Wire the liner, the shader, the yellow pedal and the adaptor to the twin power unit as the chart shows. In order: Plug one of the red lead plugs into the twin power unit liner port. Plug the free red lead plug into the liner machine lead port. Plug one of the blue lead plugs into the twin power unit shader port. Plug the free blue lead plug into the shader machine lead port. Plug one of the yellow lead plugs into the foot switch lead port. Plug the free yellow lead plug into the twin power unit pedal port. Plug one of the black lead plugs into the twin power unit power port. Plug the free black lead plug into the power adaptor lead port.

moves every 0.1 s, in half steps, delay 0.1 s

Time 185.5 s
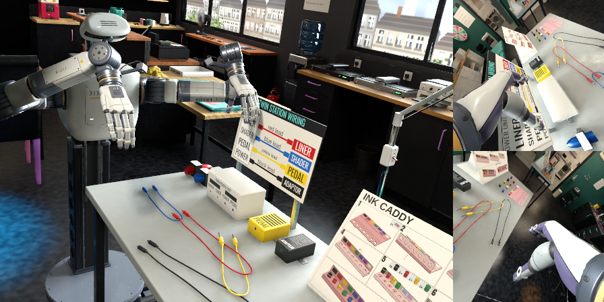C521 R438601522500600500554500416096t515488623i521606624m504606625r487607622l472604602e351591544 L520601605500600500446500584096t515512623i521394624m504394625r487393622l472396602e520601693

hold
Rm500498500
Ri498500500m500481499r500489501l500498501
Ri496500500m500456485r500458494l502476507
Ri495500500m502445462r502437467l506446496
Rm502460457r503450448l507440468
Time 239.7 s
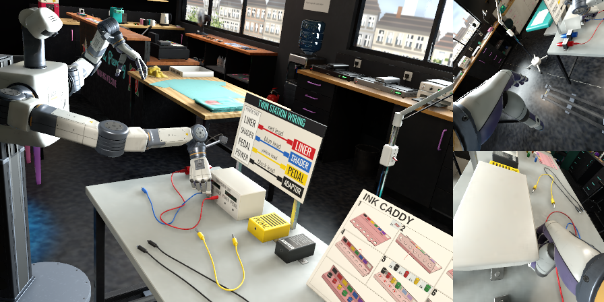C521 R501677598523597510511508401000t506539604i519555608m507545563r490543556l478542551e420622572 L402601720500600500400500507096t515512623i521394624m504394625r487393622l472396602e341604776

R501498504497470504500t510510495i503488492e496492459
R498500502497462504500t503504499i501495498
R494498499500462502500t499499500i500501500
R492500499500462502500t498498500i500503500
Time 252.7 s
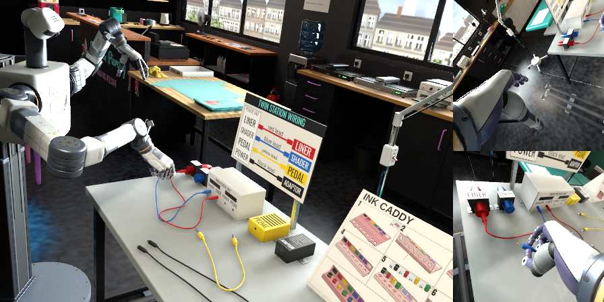C521 R458670608501597526595507470000t517535605i519556608m507545562r490542556l478541551e401622526 L403601721500600500400500507096t515512623i521394624m504394625r487393622l472396602e341604776

R524502514502540502500
R524504514502540502500
R524504514500538502500
R524504512499538504500e529502547
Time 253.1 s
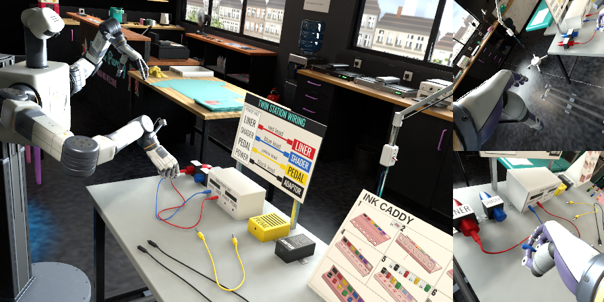C521 R464670611507596526583509444000t517535605i519556608m507545562r490542556l478541551e407624535 L404601721500600500400500507096t515512623i521394624m504394625r487393622l472396602e341604776

R524504514501538504500e527500547
R524504514502538502500
R524504514502538502500
R522506512500538502500
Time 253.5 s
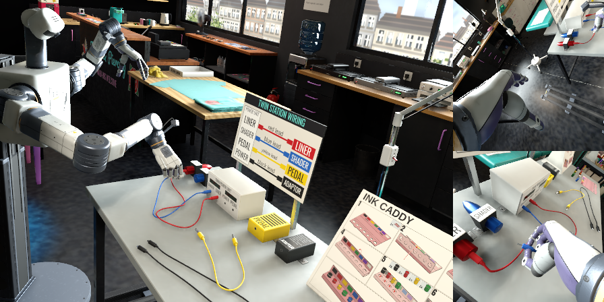C521 R469671613512596524565511424000t517535605i519556608m507545562r490542556l478541551e412625545 L404601721500600500400500507096t515512623i521394624m504394625r487393622l472396602e341604776

R522508512500534502500
R522518514500524502500
R522530514500512500500
R517528511
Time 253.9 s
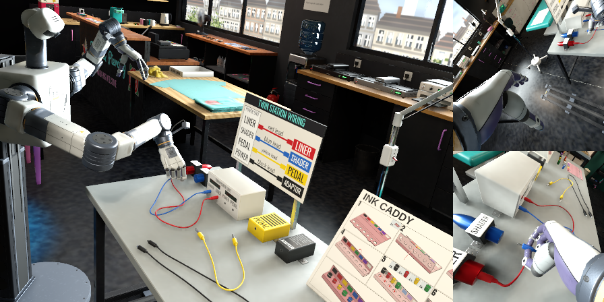C521 R474675616514597522550512414000t517535605i519556608m507545562r490542556l478541551e415627554 L404601721500600500400500507096t515512623i521394624m504394625r487393622l472396602e341604776

R508516503
hold
R500500500
hold
